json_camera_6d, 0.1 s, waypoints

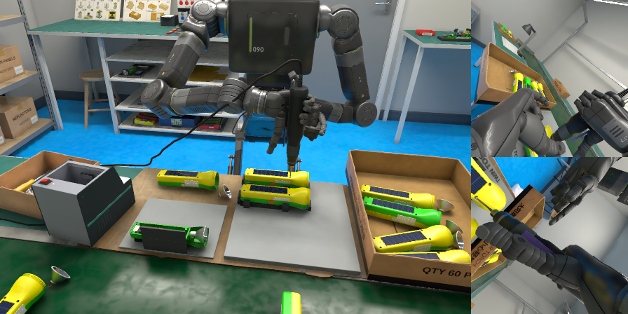R 193 -77 811, 61 44 -66, 78 -21 59, 13, tips 123 6 25, 20 37 83, 5 31 82, -13 38 82, -27 34 82. L 192 -76 954, -40 50 -77, -92 -20 34, 55, tips 15 1 124, 15 -94 126, 7 -43 74, -10 -40 66, -21 -39 59. Camera 1322, 1 -87 -50
{"right": {"position": [0.193, -0.077, 0.811], "rotation": [-0.116, 0.875, 0.470, 0.783, -0.211, 0.586], "gripper": 0.013, "thumb": [0.123, 0.006, 0.025], "index": [0.020, 0.037, 0.083], "middle": [0.005, 0.031, 0.082], "ring": [-0.013, 0.038, 0.082], "little": [-0.027, 0.034, 0.082]}, "left": {"position": [0.192, -0.076, 0.954], "rotation": [-0.014, -0.843, -0.537, -0.917, -0.203, 0.343], "gripper": 0.055, "thumb": [0.015, 0.001, 0.124], "index": [0.015, -0.094, 0.126], "middle": [0.007, -0.043, 0.074], "ring": [-0.010, -0.040, 0.066], "little": [-0.021, -0.039, 0.059]}}

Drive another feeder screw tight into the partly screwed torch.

{"right": {"position": [0.193, -0.075, 0.812], "rotation": [-0.118, 0.868, 0.482, 0.782, -0.218, 0.584], "gripper": 0.012, "thumb": [0.123, 0.006, 0.026], "index": [0.020, 0.035, 0.077], "middle": [0.005, 0.030, 0.077], "ring": [-0.014, 0.039, 0.077], "little": [-0.028, 0.031, 0.077]}, "left": {"position": [0.192, -0.076, 0.954], "rotation": [-0.015, -0.844, -0.537, -0.917, -0.202, 0.343], "gripper": 0.055, "thumb": [0.015, 0.001, 0.124], "index": [0.015, -0.095, 0.125], "middle": [0.007, -0.043, 0.073], "ring": [-0.010, -0.040, 0.066], "little": [-0.021, -0.039, 0.059]}}
